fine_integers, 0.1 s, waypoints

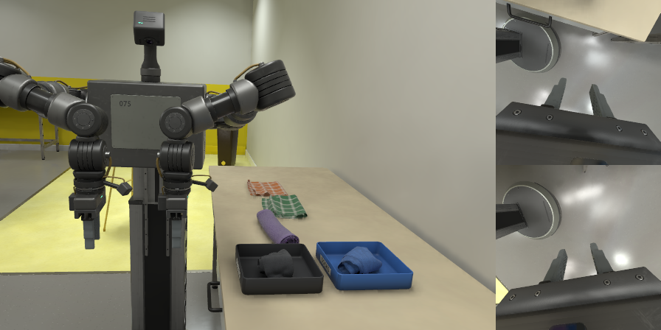R 478 -65 982, 0 0 -100, 100 8 0, 45. L 462 134 982, 0 0 -100, 100 8 0, 45. Base. Camera 1400 239 1385, -97 6 -22, 6 100 5
47802,-6528,98189,-21271,-23040,15,4465,46220,13423,98172,-21318,-23070,-8,4502,0,0,0

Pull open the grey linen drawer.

47728,-6490,98159,-21264,-23024,154,4465,46172,13454,98187,-21275,-23029,150,4503,-11203,-4,6
